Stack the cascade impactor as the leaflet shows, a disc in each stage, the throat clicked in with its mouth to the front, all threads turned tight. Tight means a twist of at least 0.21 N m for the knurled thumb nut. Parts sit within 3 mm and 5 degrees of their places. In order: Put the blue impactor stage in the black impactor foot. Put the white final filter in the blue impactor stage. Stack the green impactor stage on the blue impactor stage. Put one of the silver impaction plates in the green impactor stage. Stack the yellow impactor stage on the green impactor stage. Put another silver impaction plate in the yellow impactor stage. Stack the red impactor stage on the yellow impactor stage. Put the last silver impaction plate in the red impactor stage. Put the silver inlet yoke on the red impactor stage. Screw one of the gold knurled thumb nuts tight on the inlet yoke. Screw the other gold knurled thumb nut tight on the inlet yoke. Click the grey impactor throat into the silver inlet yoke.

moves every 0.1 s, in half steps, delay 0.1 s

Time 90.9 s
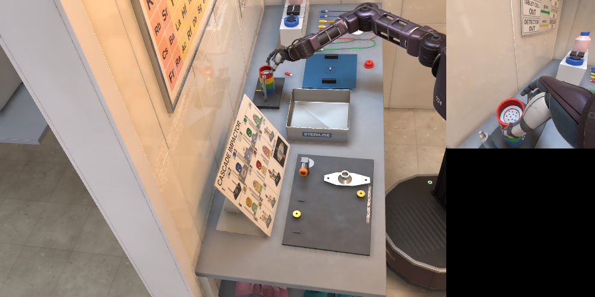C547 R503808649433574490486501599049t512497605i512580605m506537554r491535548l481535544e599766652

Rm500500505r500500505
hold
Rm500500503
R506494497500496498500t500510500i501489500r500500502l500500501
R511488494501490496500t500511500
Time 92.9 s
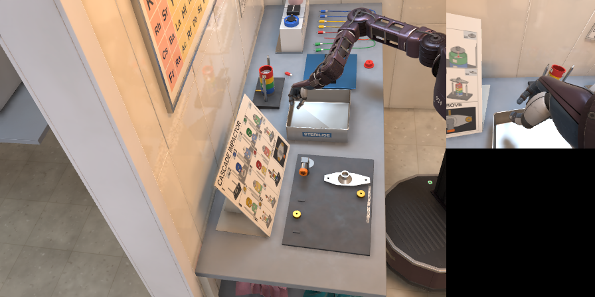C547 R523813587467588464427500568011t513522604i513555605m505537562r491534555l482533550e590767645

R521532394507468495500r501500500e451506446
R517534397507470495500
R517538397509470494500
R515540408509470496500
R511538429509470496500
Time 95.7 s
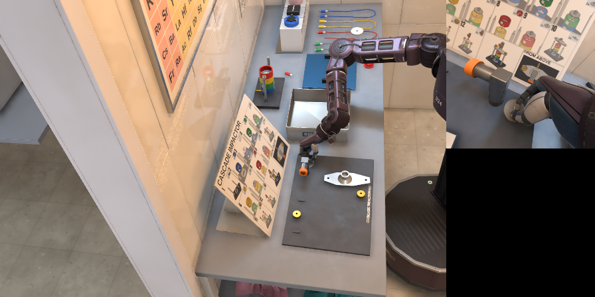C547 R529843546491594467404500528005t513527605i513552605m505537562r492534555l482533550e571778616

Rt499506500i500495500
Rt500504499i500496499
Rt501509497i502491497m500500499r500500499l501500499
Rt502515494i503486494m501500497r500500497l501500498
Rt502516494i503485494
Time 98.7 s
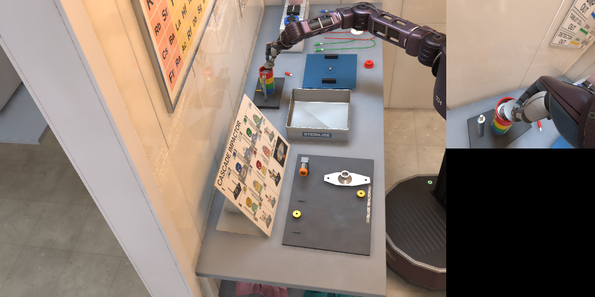C547 R501803649469594484457501590001t513531605i513549606m505538552r492535547l481535543e593763648

Re488486490
R500500498
hold
hold
R495508495
R490518492502500500500
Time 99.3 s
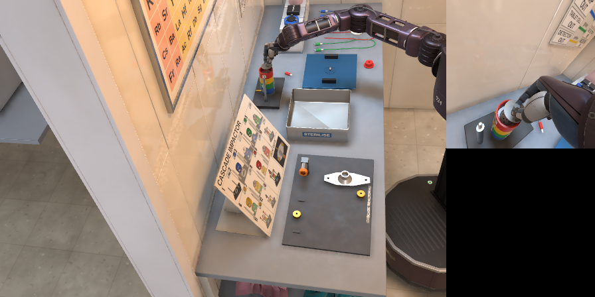C547 R500805649468594486460500591001t513531605i513549606m505538552r492535547l481535543e591764646

R491524494
R497524496
R502524500t501515494r500501500
R504524497
R502520498
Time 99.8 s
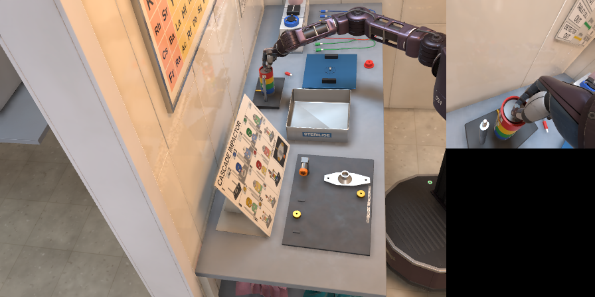C547 R498811649469594487460499591001t513530605i513549606m505538552r492536547l481535543e589765644

R502516498
hold
hold
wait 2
R500502498500502500500t501508498i501492497
R500500498t500501500i500499500
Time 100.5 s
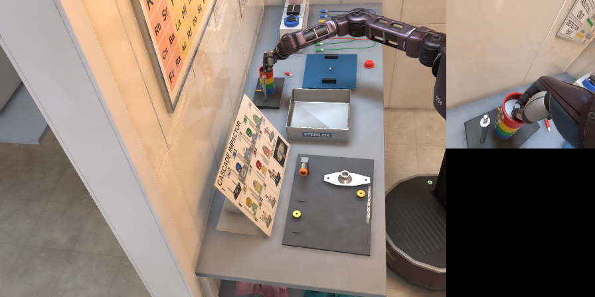C547 R498814648469594487459499591001t512530604i513549606m505538552r492536547l482535543e589766644

R502494498500502498500t500498500i500502500
R502486500t500496500i499504500
R504474499t500496500i499504500
R508464500
R508462500i500502500m500500502r500499502l500500501
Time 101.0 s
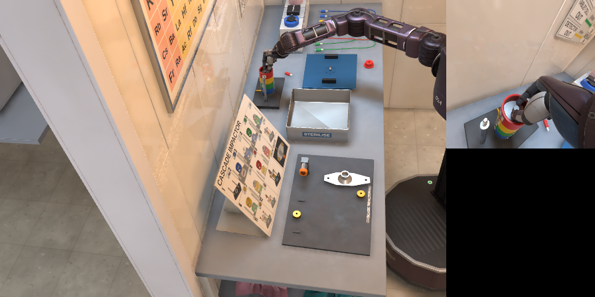C547 R498812649469594487461500592006t512526605i513552606m505538552r492536547l482535543e589766644

R506466501m500498504r500499503l500499503
R504478499i500500499m500499506r500497504
Rm500498505r500499505l501498504
Rm500500505l500500503
Rm500500504
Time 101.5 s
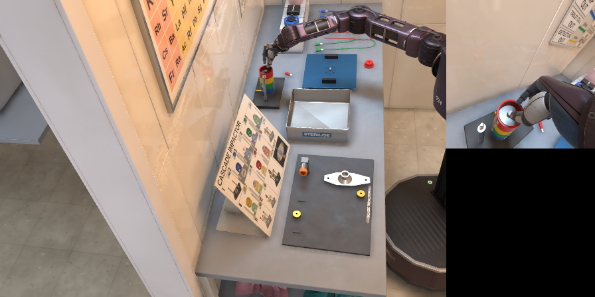C547 R499805649469594487461500592008t512525605i513554605m506536558r492534551l482534546e590764645

Rr500500502l500500501
R506490497500500502500t501488499i500511500r500500502l501499502
R513474493499500504500t501487499i500513500m500500501
R522460488497502507500t500489500i500511500
R531456482496502509500
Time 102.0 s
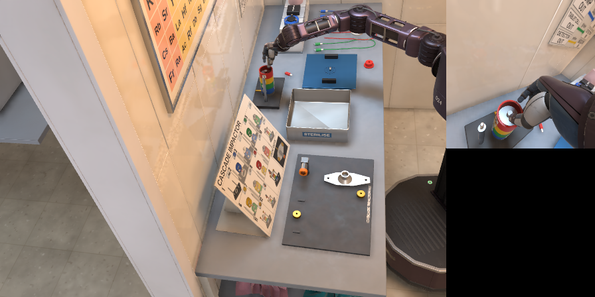C547 R500803648468594487461499592019t513517604i513562605m506536562r492534555l482533549e591764646

R533458480496502509500
R527466483497500507500
R518476488499500504500
hold
R504496497
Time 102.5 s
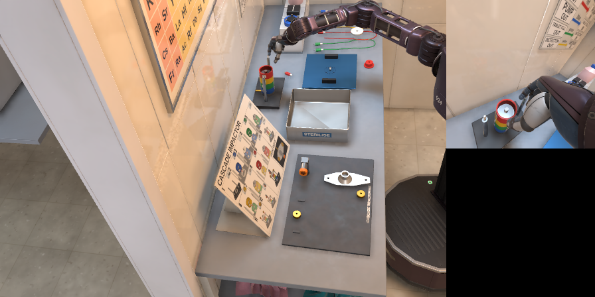C547 R506794645462591485462499592027t512512605i513567605m506536562r492534555l482533550e597762651

hold
hold
B500502500
B501507498
B502515496
B503523494
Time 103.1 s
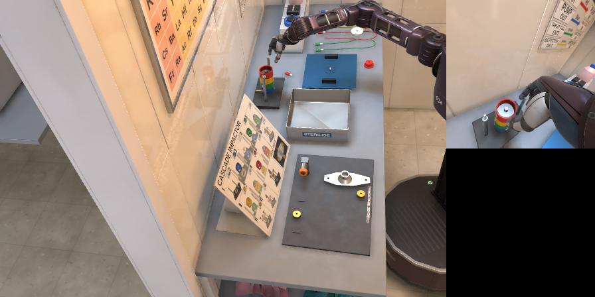C547 R507794644462591485462500592027t512512605i513567605m506536562r492534555l482533550e598762650

B504531492
B505538490
B506546488
B507552487
B508557485
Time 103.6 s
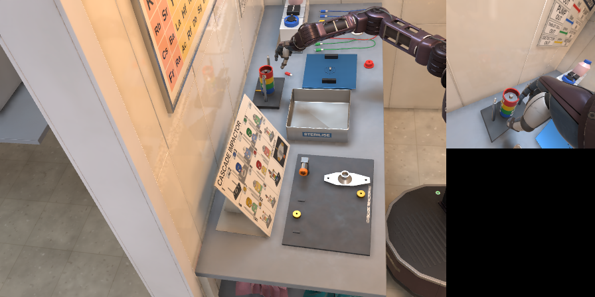C547 R512794634461591486464500593027t512512605i513567605m506536562r492534555l482533550e604762635

B509561484
B510565483
B510568483
B510571482
B510572481
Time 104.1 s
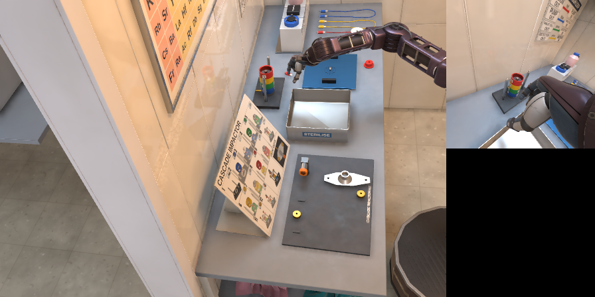C547 R523794608460591488471500596027t512512605i513567605m506536562r492534555l482533550e614762606

B510572481
B510570482
B510569482
B510566482
B509564483
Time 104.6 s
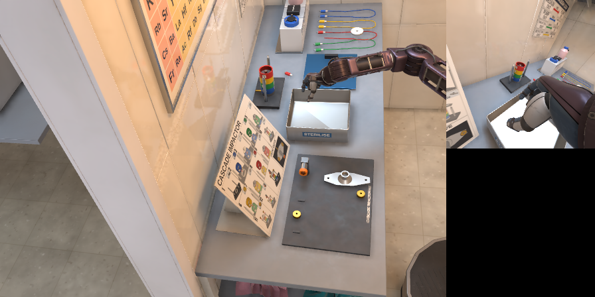C547 R533794583460591491477499597027t512512605i513567605m506536562r492534555l482533550e624762572

B508560485
B507554486
B507550487
B506542489
B505535491
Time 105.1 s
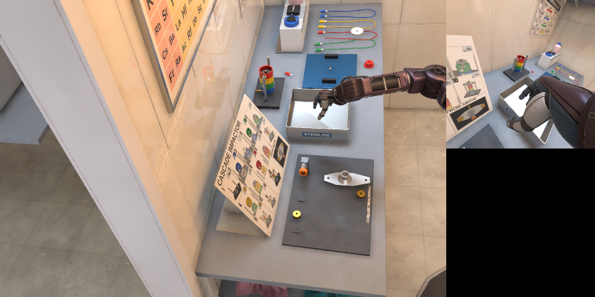C547 R541794557459591493483499599027t512512605i513567605m506536562r492534555l482533550e630762544

B504527493
B503520495
B501512497
hold
hold
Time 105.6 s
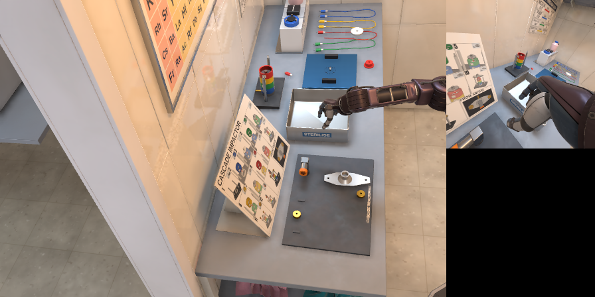C547 R543794547459591494485499599027t512512605i513567605m506536562r492534555l482533550e632762531

hold
hold
hold
hold
hold
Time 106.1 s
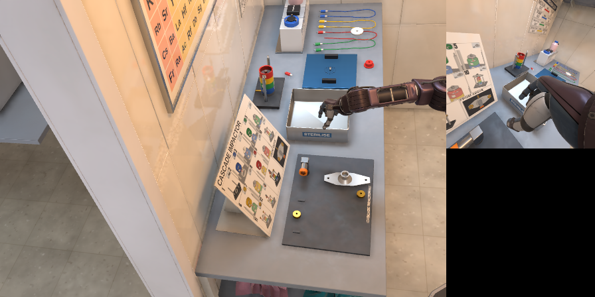C547 R543794547459591494485499599027t512512605i513567605m506536562r492534555l482533550e633762531

R497522493500502502500
R491550485499502504500
R489574472499506506500
R490586459500510510500
R502586447498514513500
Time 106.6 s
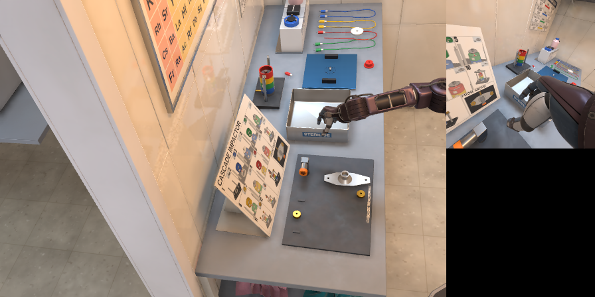C547 R541802544457590495487500599027t512512605i513567605m506536562r492534555l482533550e632764531

R518574442499514514500
R543556445499510516500
R566540451499504516500
R588528457499496516500
R598520461497490517500
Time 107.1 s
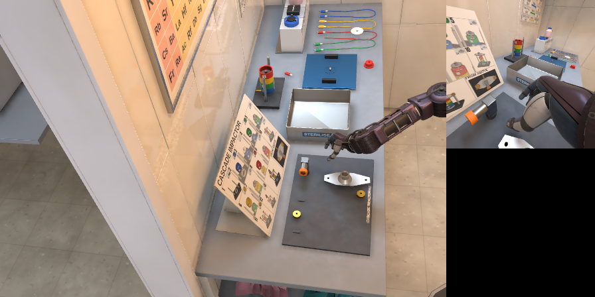C547 R548820531445584499497499600027t512512605i513567605m506536562r492534555l482533550e635769532

R589518467497488517500
R571520468499492514500
R540524474498496513500
R517526481498498511500
R504518491
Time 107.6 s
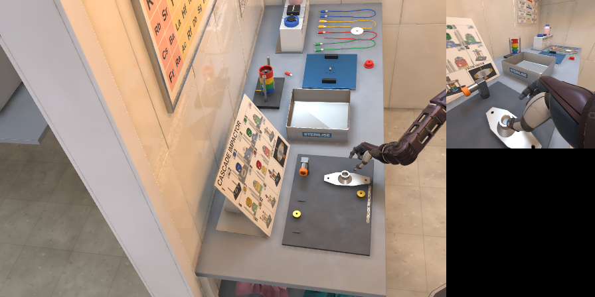C547 R567825523434575494490500599027t512512605i513567605m506536562r492534555l482533550e650767535

hold
hold
hold
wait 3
R498498500
hold
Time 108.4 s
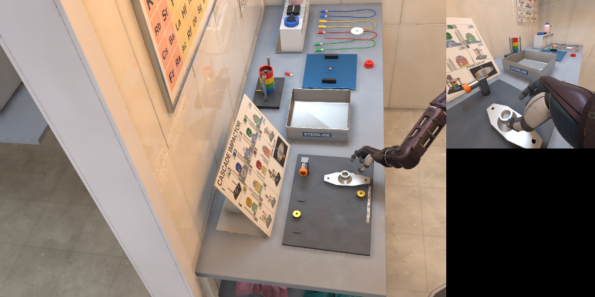C547 R567827522433573493490500599027t512512605i513567605m506536562r492534555l482533550e649767535

hold
hold
R491514496
R480530494500500502500
R473542495
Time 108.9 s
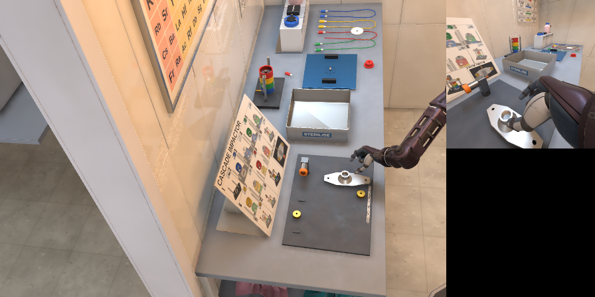C547 R567828522432573493490500599027t512512605i513567605m506536562r492534555l482533550e648768535

R471542495
R477534496
R483524495
R491512498
R498504498
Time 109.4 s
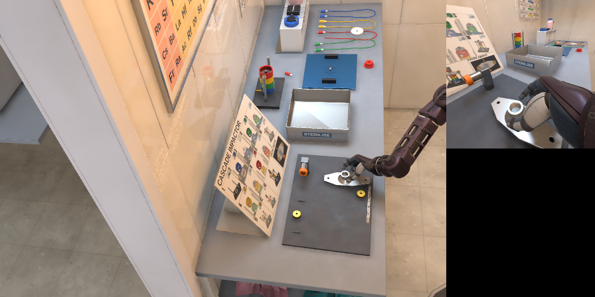C547 R560837522432573493490500599027t512512605i513567605m506536562r492534555l482533550e640772533

hold
hold
Rt500507500i500495500
hold
Rt500507500i500495500
Rt500506500i500495500
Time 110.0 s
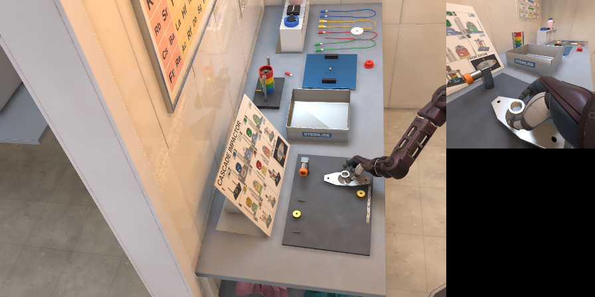C547 R560838522432573493490500599021t512516605i513563605m506536562r492534555l482533550e640773533

Rt500500499i500495500
Ri500495500
Ri500495500
Ri500499500
Rt501517497i502486496m500500499r500500499l500500499
Rt504532489i505472488m500500497r500500497l500500498
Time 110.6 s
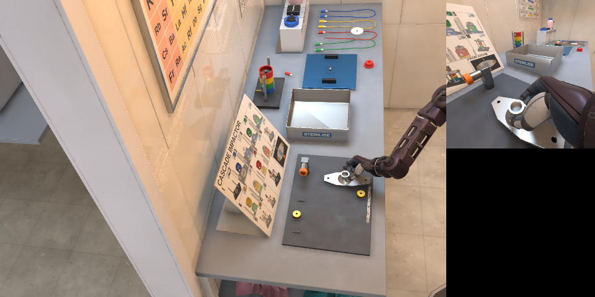C547 R560838522432573493490500599017t512517604i513557606m506536562r492534555l482533550e640773533

Rt505541481i507463479
Rt505539481m500500497l501500498
R502490498500498500500t505540480i508463478m500500497r500500498l501501498
R502476498500494500500r500500498
R510468500500486500500m500500497r500500498l500500498
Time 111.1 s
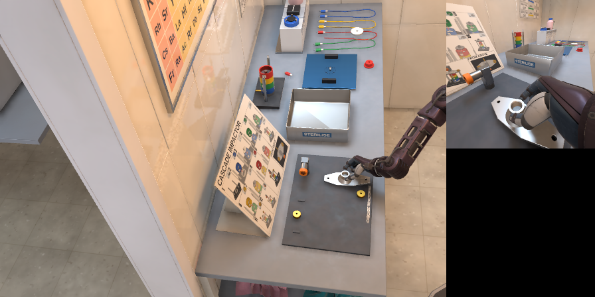C547 R560838521432573493489500599012t512521604i513556605m506536558r492534552l483533547e640773533

R527474501500476500500
R553484500500468500500i508462478m500500497r500500498l500500498
R578494504500464500500
R589498510500462502500
R589500518500460500500t507539480m500501499r500501498l500501499e604466499
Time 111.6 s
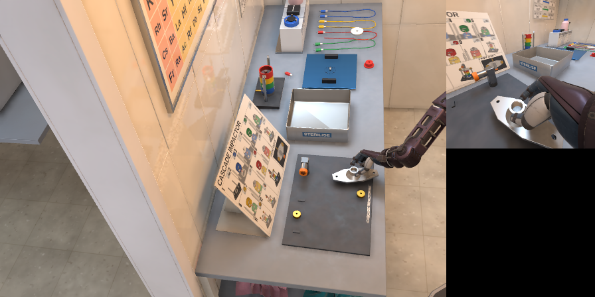C547 R569833522435573479469500595012t511522604i513556605m506536554r492534550l482533545e654765536

R570496525500460500500e596480492
R543490533500460500500e579496489
R517480535500460498500e555494492
R491466538500460498500e522490496
R466448537500460500500t508539480r499501499l500501499
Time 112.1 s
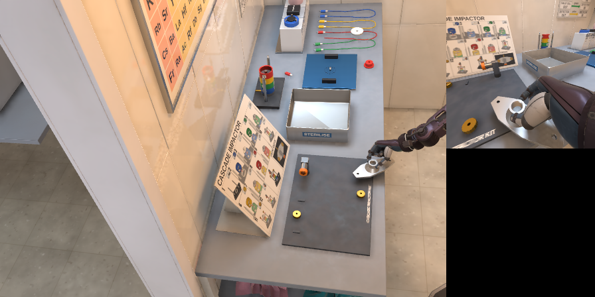C547 R584831528447573458438500578012t511522604i512556605m506537553r492535548l482534544e675760535

R441434533500460502500
R424424527500462502500
R416420518500468500500
R413414512500474500500e418474497
R412412506500476500500e424492496
